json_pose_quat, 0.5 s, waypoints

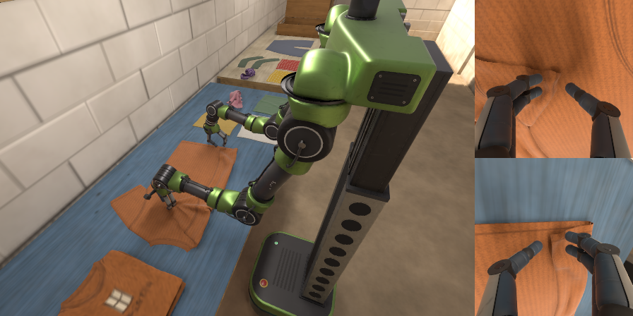R 587 -287 849, -33 -7 -94, -91 -23 33, 35, tips 0 -26 145, 12 25 147, -12 25 146. L 630 188 847, 2 0 -100, 94 -34 2, 35, tips 0 27 145, 12 -26 146, -12 -25 147. Base. Camera 54 693 1725, 30 -69 -67, -93 -38 -2
{"right": {"position": [0.587, -0.287, 0.849], "rotation": [0.130, 0.778, -0.605, -0.108], "gripper": 0.035, "thumb": [0.000, -0.026, 0.145], "index": [0.012, 0.025, 0.147], "middle": [-0.012, 0.025, 0.146]}, "left": {"position": [0.630, 0.188, 0.847], "rotation": [0.007, 0.820, 0.573, 0.009], "gripper": 0.035, "thumb": [0.000, 0.027, 0.145], "index": [0.012, -0.026, 0.146], "middle": [-0.012, -0.025, 0.147]}, "base": [0.000, 0.000, 0.000]}

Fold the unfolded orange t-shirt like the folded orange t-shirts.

{"right": {"position": [0.610, -0.261, 0.993], "rotation": [-0.065, 0.845, -0.525, 0.077], "thumb": [0.000, -0.027, 0.146], "middle": [-0.012, 0.026, 0.146]}, "left": {"position": [0.625, 0.186, 0.992], "rotation": [0.068, 0.888, 0.427, 0.157], "gripper": 0.036, "middle": [-0.012, -0.026, 0.147]}}
